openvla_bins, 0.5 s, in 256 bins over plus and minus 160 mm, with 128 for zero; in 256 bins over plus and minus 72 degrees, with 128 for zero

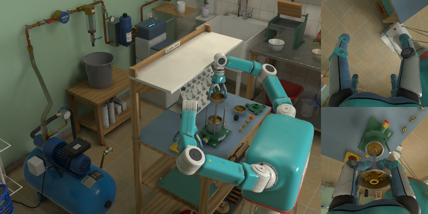R 342 -81 2304, -3 92 40, 63 32 -70, 70, tips 0 -16 120, 16 0 122, 0 67 123, -69 0 124. L 133 181 1866, 0 84 55, 47 -48 74, 126, tips 0 73 123, 73 0 123, 0 -73 123, -73 0 123. Base. Camera 1486, 0 -84 -55

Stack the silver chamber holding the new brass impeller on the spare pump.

128 133 129 128 128 128 111 128 128 128 128 128 128 127 128 128 127 128 128 128 128 128 128 128 128 255 128 128 128 128 128 128 128 128 128 128 128 128 128 128 128
